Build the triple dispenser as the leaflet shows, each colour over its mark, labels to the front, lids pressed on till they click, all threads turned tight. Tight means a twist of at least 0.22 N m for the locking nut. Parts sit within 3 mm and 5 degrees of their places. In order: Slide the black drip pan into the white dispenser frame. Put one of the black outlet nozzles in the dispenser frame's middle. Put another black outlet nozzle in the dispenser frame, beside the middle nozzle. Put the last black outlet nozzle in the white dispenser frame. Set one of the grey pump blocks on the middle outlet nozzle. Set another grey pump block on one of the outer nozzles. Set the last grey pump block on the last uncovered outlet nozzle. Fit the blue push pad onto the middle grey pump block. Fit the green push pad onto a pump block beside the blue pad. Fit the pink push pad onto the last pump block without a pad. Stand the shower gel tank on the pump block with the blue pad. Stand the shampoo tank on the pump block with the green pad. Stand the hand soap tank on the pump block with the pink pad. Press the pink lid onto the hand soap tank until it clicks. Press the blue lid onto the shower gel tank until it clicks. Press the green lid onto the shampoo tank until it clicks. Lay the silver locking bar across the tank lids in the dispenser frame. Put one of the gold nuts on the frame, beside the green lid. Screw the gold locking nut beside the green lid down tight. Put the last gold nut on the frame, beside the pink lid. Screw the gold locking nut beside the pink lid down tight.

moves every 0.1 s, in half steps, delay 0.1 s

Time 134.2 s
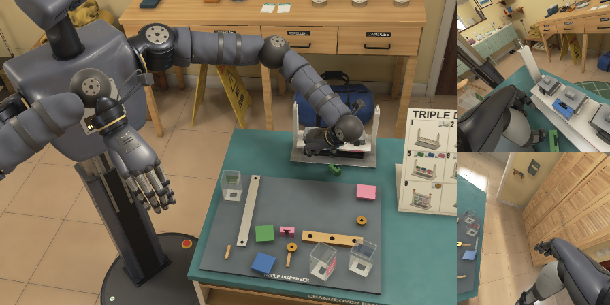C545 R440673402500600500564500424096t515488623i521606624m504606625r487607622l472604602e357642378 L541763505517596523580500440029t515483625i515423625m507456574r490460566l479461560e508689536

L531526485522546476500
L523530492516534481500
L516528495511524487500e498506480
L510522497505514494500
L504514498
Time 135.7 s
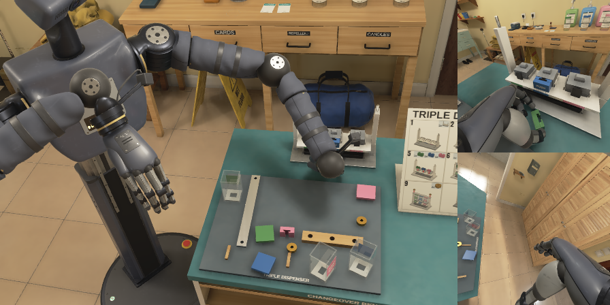C545 R440673402500600500564500424096t515488623i521606624m504606625r487607622l472604602e357642378 L548777502542586527555500416029t515483625i515423625m507456574r490460566l479461560e506696524

hold
hold
Lt500495500i500504500
Lt500494500i500505500
Li500505500
Lt500499500
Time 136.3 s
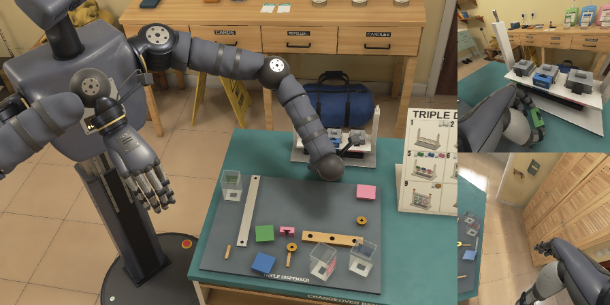C545 R440673402500600500564500424096t515488623i521606624m504606625r487607622l472604602e357642378 L548778503542586527555500416024t515480625i515426625m507456574r490460566l479461560e506697523

Lt501489498i502512498m500500499r500500499l500500499
Lt502477494i503523494m500500497r500500497l500500497
Lt503468490i504530490l501500497
L500496500t503470490m500500497r500500497
L500490500t503469490i504530490m500500497r500500497l501499497
L500478500t503472491i505528491m500500497
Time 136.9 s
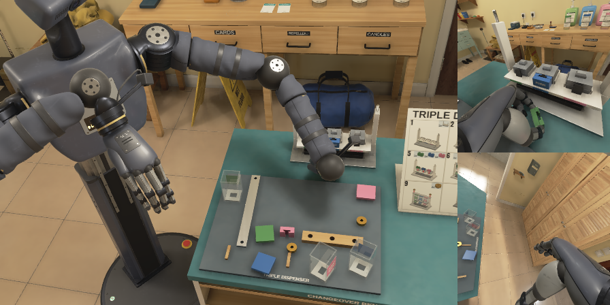C545 R440673402500600500564500424096t515488623i521606624m504606625r487607622l472604602e357642378 L548778502542586527555500416020t515477624i514428625m507456571r490460563l479461557e506697523

L498470500t502474492i505526492m500500497r500500497
L498466502t501478494i504523494m500500497r500499497l500500498
L500468500t501480495i501521495m500500497l500500498
L500474500t502481495i501520495m500500497r500499497l500500498
L500482500t502482496i502519495m500500497l500499498
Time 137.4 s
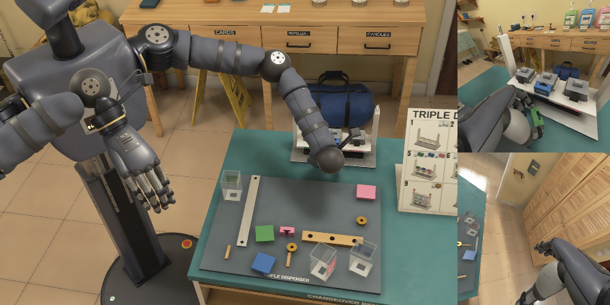C545 R440673402500600500564500424096t515488623i521606624m504606625r487607622l472604602e357642378 L548771503542586527555500416020t515477624i516428626m507456566r490460559l479460553e507693526

Lt502484496i503517496r500499498
L500496500t501486497i502516496m500499498
Li501515497r500499499l500499499
Lt501483496i501517496r500499499
Lt502482496i502518496
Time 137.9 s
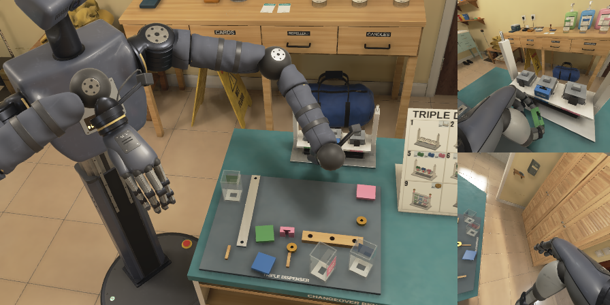C545 R440673402500600500564500424096t515488623i521606624m504606625r487607622l472604602e357642378 L548768503542586527555500416021t515478624i515428626m507455563r490459557l478459551e508692527

L498492502500496500500r499499499
L496480502500492500500t502483496i503517496
L495460506498484500500e505476512
L493444511500476500500t501484496i502516496r500499500e507460511
L487434517500466500500e509452511
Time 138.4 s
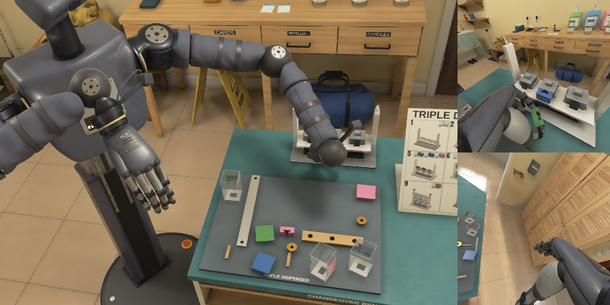C545 R440673402500600500564500424096t515488623i521606624m504606625r487607622l472604602e357642378 L548764503540587530560499420021t515478624i516428626m507455563r490457556l478458551e508690528

L480434524500456500500t501483496i501517496e508454517
L475448530500448500500t502481495i502519495e506460520
L471466533500444500500t501480495e504470520
L467492537500446502500e498486528
L463514541500452502500
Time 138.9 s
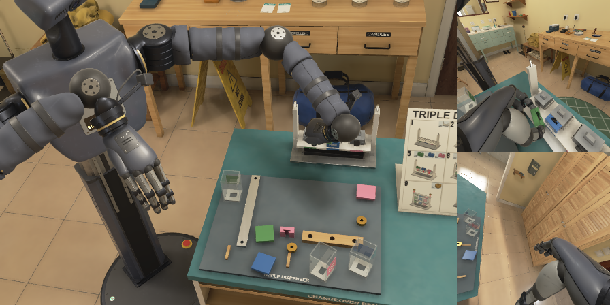C545 R440673402500600500564500424096t515488623i521606624m504606625r487607622l472604602e357642378 L541749510526587543587499450021t515478624i515428625m507455563r490457556l478458551e510679533

L465526539500462500500
L471526531500472500500
L478522520500484500500
L487516511500492500500t502481495
L494508505
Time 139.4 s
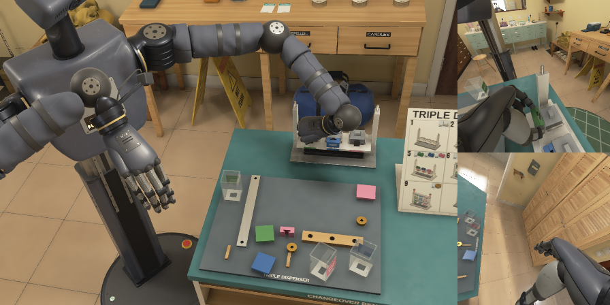C545 R440673402500600500565500424096t515488623i521606624m504606625r487607622l472604602e357642378 L533755519511587549598499480021t515478624i515428625m507455563r490457556l478458551e509680541

hold
hold
hold
hold
L498502502502502502500
L498504502502504502500
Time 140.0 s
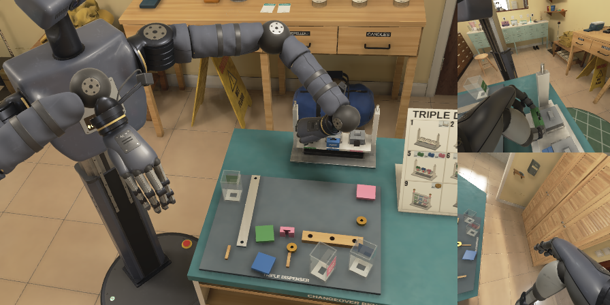C545 R440673402500600500564500424096t515488623i521606624m504606625r487607622l472604602e357642378 L532756520510586549598499481021t515478624i515428625m507455563r490457556l478458551e508681542

L500506500
L500506500
L500506502
L500506502
L500508502
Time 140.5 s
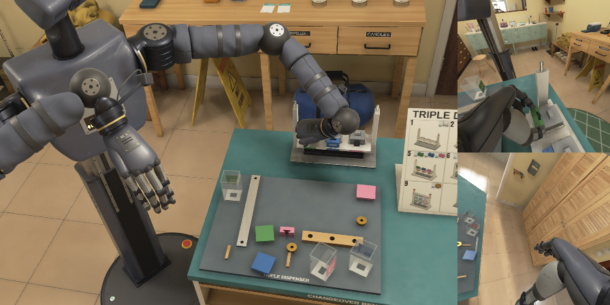C545 R440673402500600500564500424096t515488623i521606624m504606625r487607622l472604602e357642378 L532757520510586550598500479021t515478624i515428625m507455563r490457556l478458551e508682541

L500510500
L500512500
L500512498
L500510498
L498510500
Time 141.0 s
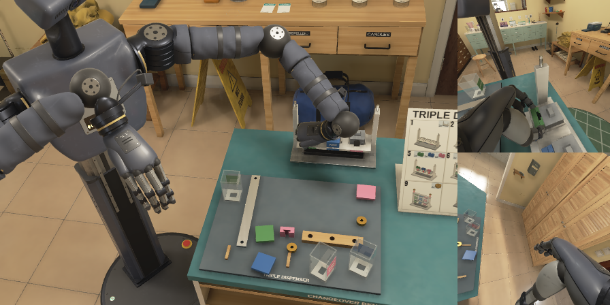C545 R440673402500600500564500424096t515488623i521606624m504606625r487607622l472604602e357642378 L532760520510586550598500479021t515478624i515428625m507455563r490457556l478458551e508683540

L498510500
L500508500
L500508500
L500506500
hold
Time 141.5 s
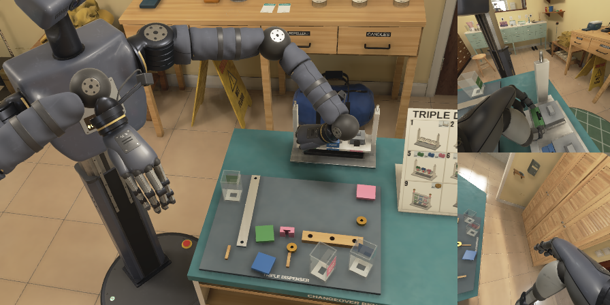C545 R440673402500600500564500424096t515488623i521606624m504606625r487607622l472604602e357642378 L532763520510586550598500479021t515478624i515428625m507455563r490457556l478458551e508684539

L500502500
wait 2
L500500500t501490498i501510498
Lt499500500i500501500
L500498500t500501500i500498500
L500496500t500503500i500497500
Lt500503500i500496500
L500496500t500505500i500496500m500501503r500501502l500501501
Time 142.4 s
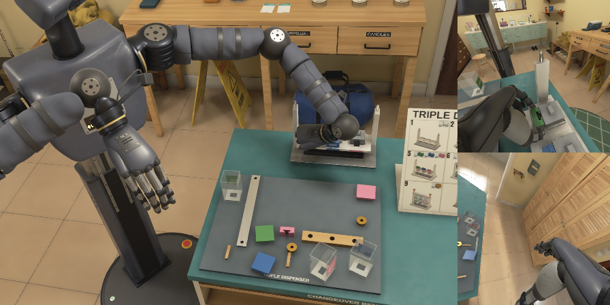C545 R440673402500600500564500424096t515488623i521606624m504606625r487607622l472604602e357642378 L532763520510586550598500479025t515480624i515426626m507455563r490457556l478458551e508684539

L498492498t500503500i500498500m500501507r500503504l501502505
L497490494498500500500m500501508r500501505l500501504
L492490479496500500500m500501507r500501503l501502504
L487494461492500501500m499500505r500501506l501501505
L478500436488500503500r500501505
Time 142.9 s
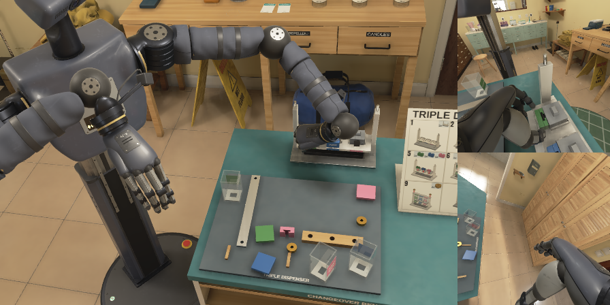C545 R440673402500600500564500424096t515488623i521606624m504606625r487607622l472604602e357642378 L531761517510587548598500479029t515484624i515423626m507457571r490459561l478461555e508683539

L473506416484498503500e503502466
L467512398478498504500m500500501r500500502e504506455
L462514389474498506500e502512452
L462514385472498506500e498514454
L462510387468498507500e498514456
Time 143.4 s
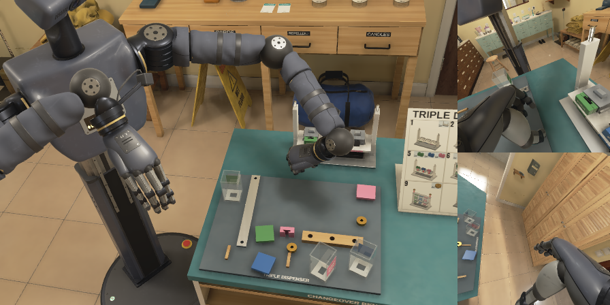C545 R440673402500600500564500424096t515488623i521606624m504606625r487607622l472604602e357642378 L522763491506595531598500481029t515484624i515423626m506457574r490460566l479461559e509685530

L462506387464498507500e497512464
L462506387459498508500
L464510391454498506500
L467512398454498506500
L472514414460498507500
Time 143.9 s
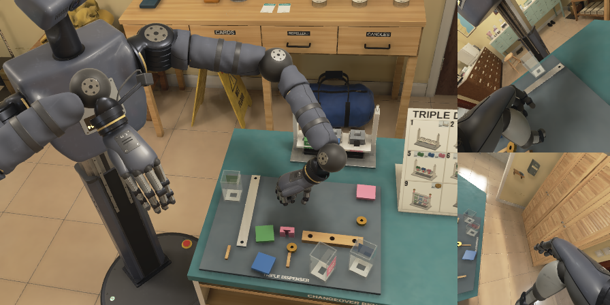C545 R440673402500600500564500424096t515488623i521606624m504606625r487607622l472604602e357642378 L512766460500600496598500482029t515484624i515423626m506457574r490460566l479461559e508689520

L480514433466498507500
L486510457476498504500e496512496
L492506477486498501500e500502498
L497502490
hold
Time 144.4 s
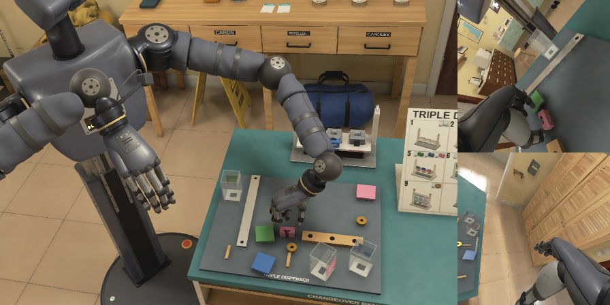C545 R440673402500600500565500424096t515488623i521606624m504606625r487607622l472604602e357642378 L507769445496597475599500484029t515484624i515423626m506457574r490460566l479461559e507694517

L500500500
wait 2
L500506500
L500514500
L500526500
L500532500
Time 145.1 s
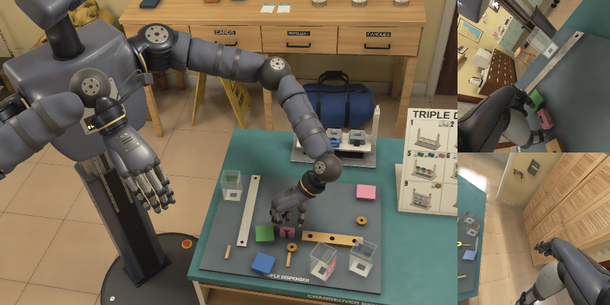C545 R440673402500600500564500424096t515488623i521606624m504606625r487607622l472604602e357642378 L508770445496597475599500484029t515484624i515423626m506457574r490460566l479461559e506695517

L498528500
L500520500
hold
hold
hold
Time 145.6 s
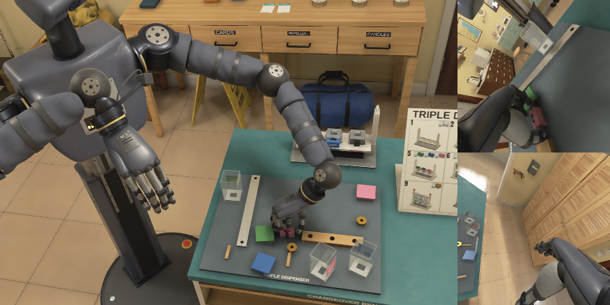C545 R440673402500600500564500424096t515488623i521606624m504606625r487607622l472604602e357642378 L508776445496597475599500484029t515484624i515423626m506457574r490460566l479461559e505698515

Lt500495500i500505500
hold
Lt500495500i500506500
Lt500496500i500505500
Lt500495499i500506499
Lt501483496i502517495m500500498r500500498l500499498
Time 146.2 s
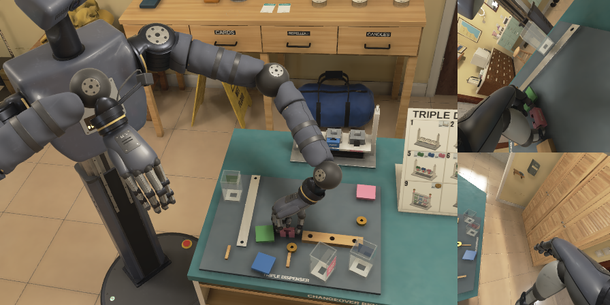C545 R440673402500600500564500424096t515488623i521606624m504606625r487607622l472604602e357642378 L508776445496597474599500484023t515480625i515427626m506457574r490460566l479461559e505698515

Lt502472492i504528491m500500497r500500497l500500497
Lt502470491i504529490m500500497l501500497
L498498500t503469490i504530490m500500497r500500497l501499497
L498492500m500500497r500500497l501499498
L500484500t503470490i504529490m500500497l500500498
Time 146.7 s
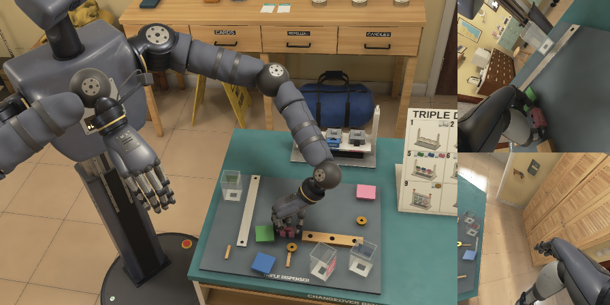C545 R440673402500600500564500424096t515488623i521606624m504606625r487607622l472604602e357642378 L507776445496597475599500484020t515478624i515429625m506456570r490460562l479460556e505698515

L500474500t503473492i504527491m500500497r500500497l500500498
L500468500t502476494i504524493m500500497l500500498
L500466502t502479495i504521494m500500497r500499497l500499498
L500470502t501482495i503519495m500500497l500499498
L500478500t501484496i502516496r500499498
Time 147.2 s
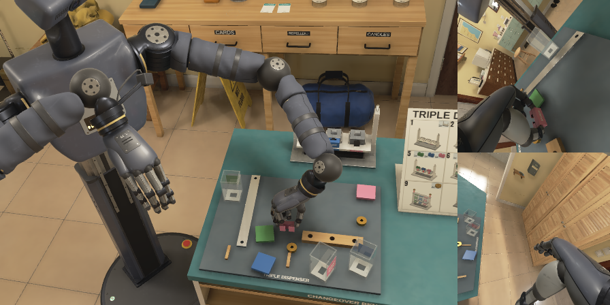C545 R440673402500600500564500424096t515488623i521606624m504606625r487607622l472604602e357642378 L507769445496597474599500484020t515478624i515429625m506456565r490460558l479460553e506695517

L500486500m500499498r500499498l500499499
Lt502481495i503519495
Lt502478494i503522494r499499499
Lt502476494i503523493r499498499
Lt502475493i503525492
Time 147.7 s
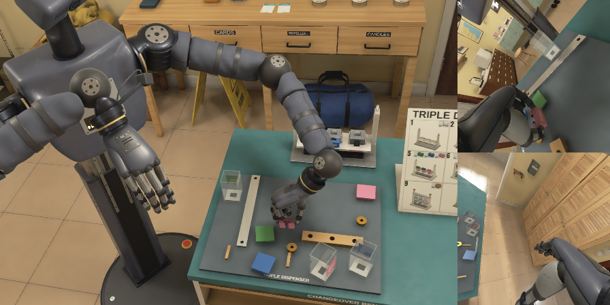C545 R440673402500600500564500424096t515488623i521606624m504606625r487607622l472604602e357642378 L508766445496597474599500484021t515478624i515429625m506455563r490458556l478459551e507694518

L500500500500496500500
L502496502500492500500i503524493e503490510
L505492508500480500500t502476494
L505486514500468500500
L508484521500454500500t502477494i504522494
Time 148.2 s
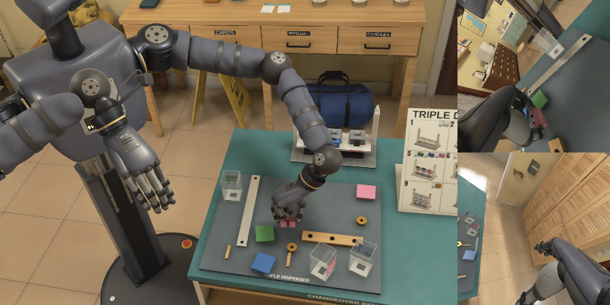C545 R440673402500600500564500424096t515488623i521606624m504606625r487607622l472604602e357642378 L508765446499597474600500495021t515478624i514429625m506455563r490457556l478458551e507692521

L510478525500440500500t502479494i504521494
L512474527498432500500t501480495i503519495
L512472527498430500500t502481495e495468585
L514474527500428500500t502478495i502522494
L516474527500426500500t502478494
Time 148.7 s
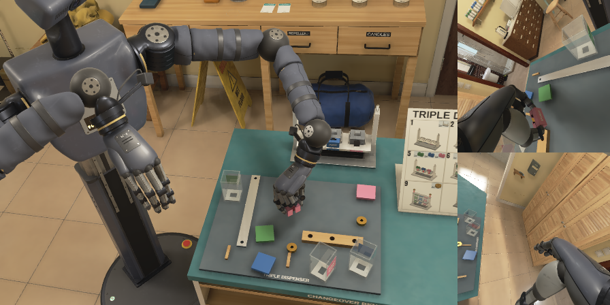C545 R440673402500600500565500424096t515488623i521606624m504606625r487607622l472604602e357642378 L512759453513597478586500551021t515478624i515429625m506455563r490457556l478458551e507687542

L521476534498428500500
L530480542498428500500
L541486553500426502500t501480495i503520495
L551492560500426502500
L560496567500428500500
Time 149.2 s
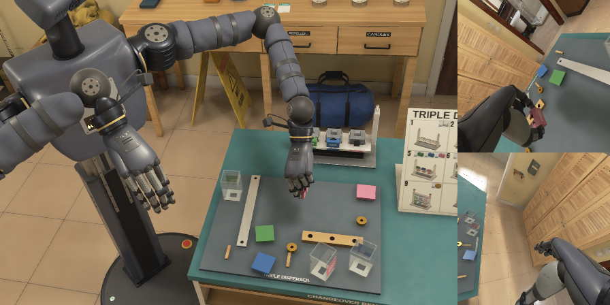C545 R440673402500600500565500424096t515488623i521606624m504606625r487607622l472604602e357642378 L521754465524597491535500594021t515478624i514429625m506455563r490457556l478458551e503679560

L565498573500428500500t501481496i503519495
L567500575500426500500
L569500574500426500500t501482496
L570500572500426500500
L570502572500426500500i503518496
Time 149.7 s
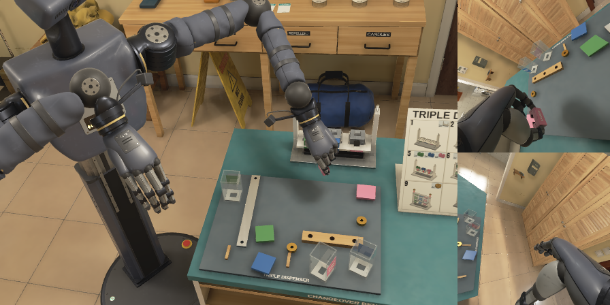C545 R440673402500600500564500424096t515488623i521606624m504606625r487607622l472604602e357642378 L539754485524597508469500595021t515478624i515429625m506455563r490457556l478458551e497675572

L570502568500426500500
L572502566500426498500
L570504564502428500500
L568506562502430500500
L561506555502436500500t502483496i502517495
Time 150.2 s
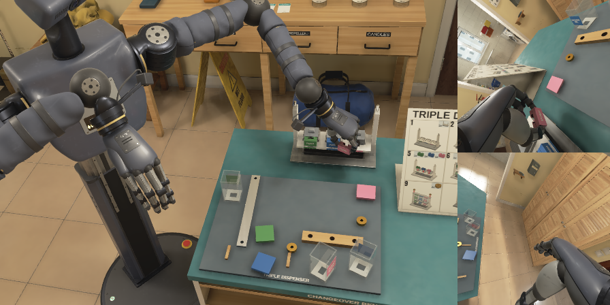C545 R440673402500600500564500424096t515488623i521606624m504606625r487607622l472604602e357642378 L557755503514597521417500555021t515478624i515429626m506455563r490457556l478458551e496675573

L548506544502448500500t502484496
L533506531500464500500i502517496e514502481
L520504520500478500500t502481495i502519495
L511500509502488500500t502475493i503523493
Lt502474493i503525493
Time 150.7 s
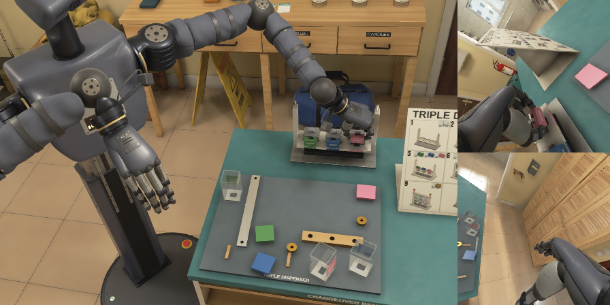C545 R440673402500600500564500424096t515488623i521606624m504606625r487607622l472604602e357642378 L567756513506597525402500522021t515478624i515429625m506455563r490457556l478458551e499676568

Lt502475493i503525492
L500500500
Lt502476494i503523493
L500502502498500498500t502478494i503521494
L499504506t502479495i503520495
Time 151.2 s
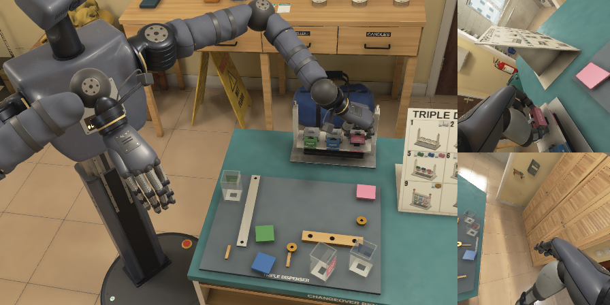C545 R440673402500600500564500424096t515488623i521606624m504606625r487607622l472604602e357642378 L567756513505597525402500521021t515478624i515429625m506455563r490457556l478458551e500676568

L499504508498500498500t502480495i503519495
Lt501481495
L500502500t501482496i502518496
L500504498i501518495
L500506500t502480495i502520494
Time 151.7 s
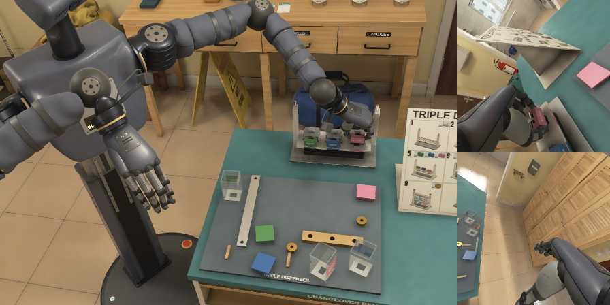C545 R440673402500600500564500424096t515488623i521606624m504606625r487607622l472604602e357642378 L567757514506597524402501521021t515478624i516429626m506455563r490457556l478458551e499676569

L500506502
L500508502t502481495i503519495
L500512502
L500516502t502478494i503522494
L500518504t502475493i503524493
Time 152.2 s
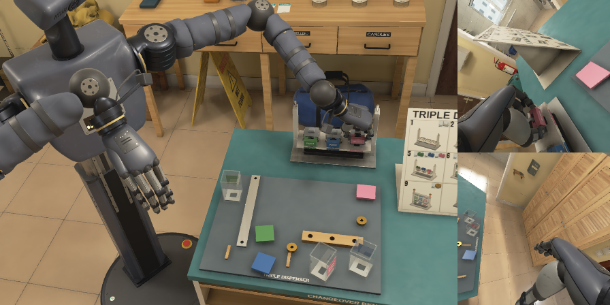C545 R440673402500600500564500424096t515488623i521606624m504606625r487607622l472604602e357642378 L567758513507597524402502521021t515478624i515429625m506455563r490457556l478458551e499677568

L502498504t502473492i503527491
L503492506
hold
hold
hold
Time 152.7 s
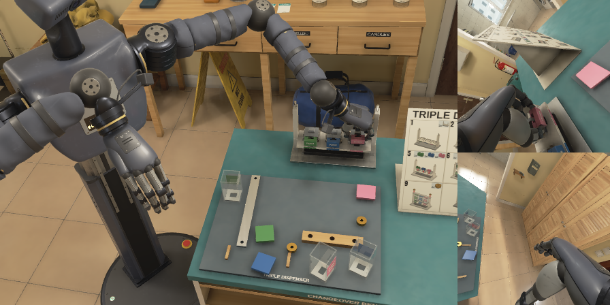C545 R440673402500600500564500424096t515488623i521606624m504606625r487607622l472604602e357642378 L568758513506597524402501521021t516478624i514429625m506455563r490457556l478458551e499677568

hold
L498498504t501476493i504523493
L498494504t501479494i504521494
L500492502t500480495i503520495
L500492502t501481495i503519495
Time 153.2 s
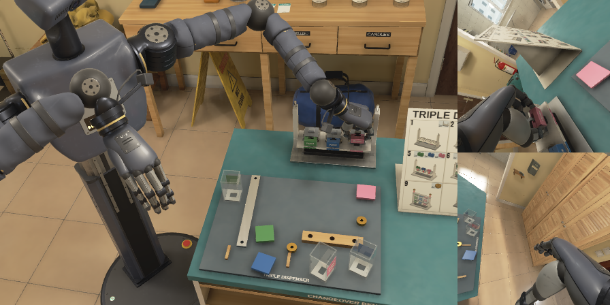C545 R440673402500600500564500424096t515488623i521606624m504606625r487607622l472604602e357642378 L567757514506597524402501521021t516478624i515429625m506455563r490457556l478458551e499676569

hold
Lt501481496
hold
Lt501478495i502522494
hold
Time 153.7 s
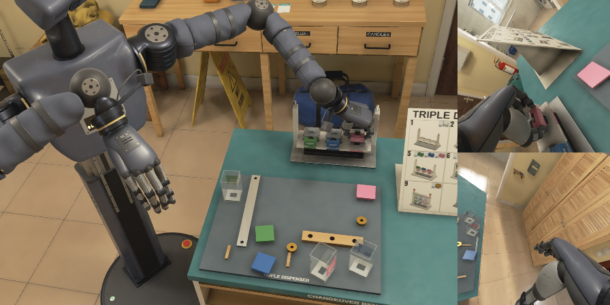C545 R440673402500600500565500424096t515488623i521606624m504606625r487607622l472604602e357642378 L567757514506597524402501521021t515478624i516429625m506455563r490457556l478458551e499676569

L500500500496498500500
L500498500492500501500t501479494i503520494
L500498502484500501500t501480495i503519495
L498496502478500502500t501481495
L498496504476500502500
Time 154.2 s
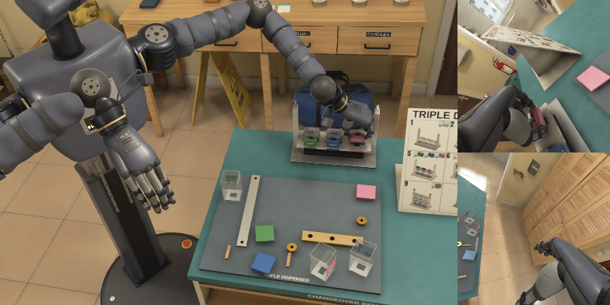C545 R440673402500600500565500424096t515488623i521606624m504606625r487607622l472604602e357642378 L568757514505599516402502520021t515478624i515429625m506455563r490457556l478458551e498675570

L498496504478500502500
L500500502486500503500
L500502500492500503500t502479495i503520495
hold
hold
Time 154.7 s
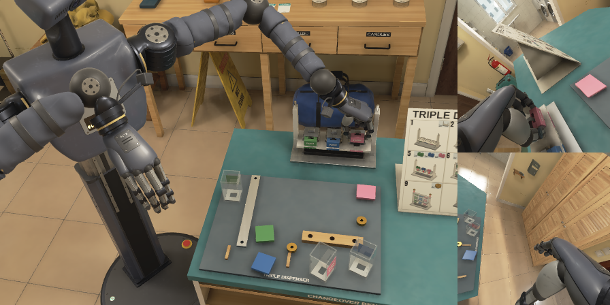C545 R440673402500600500564500424096t515488623i521606624m504606625r487607622l472604602e357642378 L567756514503600502402503520021t515478624i516429626m506455563r490457556l478458551e495674574

hold
hold
hold
L498500500498500498500
L498504500
L500508502
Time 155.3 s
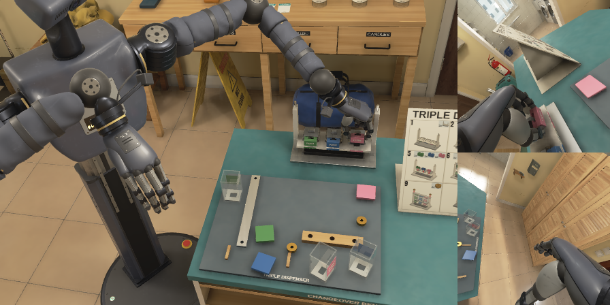C545 R440673402500600500564500424096t515488623i521606624m504606625r487607622l472604602e357642378 L567757514504600501402504520021t515478624i517429626m506455563r490457556l478458551e495674575

L500508502
L500506502
L500506500
L500510500t503479495i501521494
L498512500
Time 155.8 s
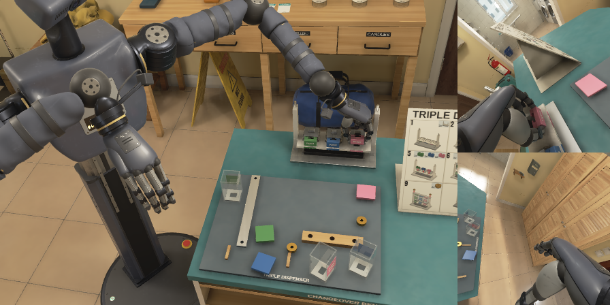C545 R440673402500600500564500424096t515488623i521606624m504606625r487607622l472604602e357642378 L567759514504600501402504520021t515478624i517429626m506455563r490457556l478458551e496674574

L498510500
L500510500
L500512500t502480495i503519495
L500510500
L500508500t502482495
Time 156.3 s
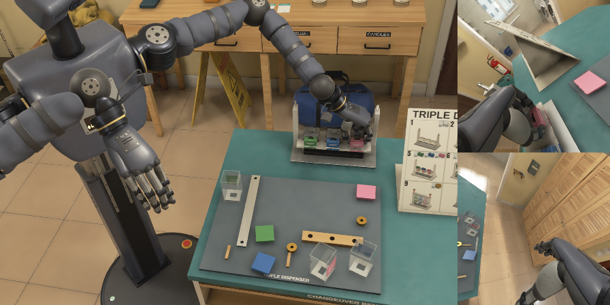C545 R440673402500600500564500424096t515488623i521606624m504606625r487607622l472604602e357642378 L567762514504600501402504520021t516478624i515429625m506455563r490457556l478458551e496675573

L500508500
L498508500t502480495
L498506500t501479495i502521494
Lt501477494i502523493
Li503523493
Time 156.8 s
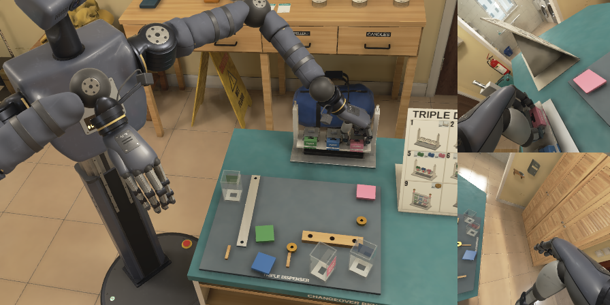C545 R440673402500600500564500424096t515488623i521606624m504606625r487607622l472604602e357642378 L567763514504600501402504520021t516478624i515429625m506455563r490457556l478458551e497676573

L500502500
Lt501483496i503517496
L500500500t500494499i500506499
Lt500501500i499499500
L500498500t500502500i499498500
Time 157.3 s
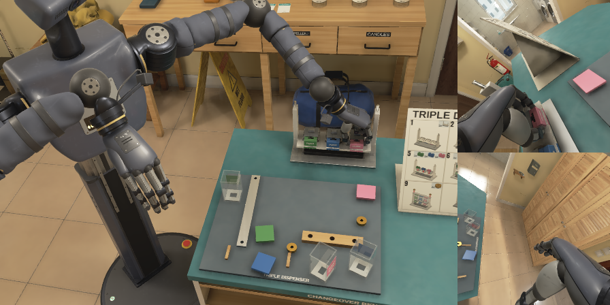C545 R440673402500600500564500424096t515488623i521606624m504606625r487607622l472604602e357642378 L567763514504600501402504520022t516478624i515428626m506455563r490457556l478458551e497676573

Lt500503500i500497500
L500496500t500504500i500496500
L500494500t500504500m500501505r500502504l500501502
L500490500m500500506r500501504l501502505
L500486500i501499500m500500506r500502507l500501504
